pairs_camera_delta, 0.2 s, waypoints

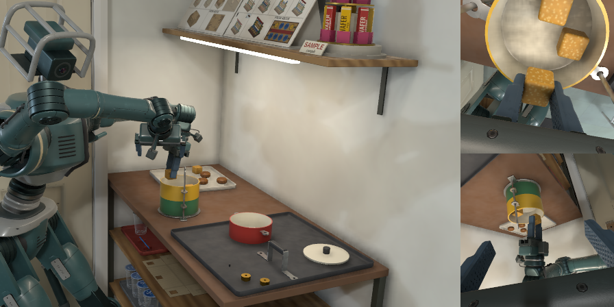R -201 -4 1677, -9 49 87, -100 -3 -9, 110. L -203 66 1981, -24 96 16, 49 26 -84, 31. Base. Camera 725, 5 -97 -26

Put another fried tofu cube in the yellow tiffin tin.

R: position x=+0 y=+0 z=+0 | L: position x=-2 y=+37 z=+10 rotation rx=-0.4 ry=+0.0 rz=-0.1 grip=-1 | base forward=+0 left=+0 turn_left=+0.0
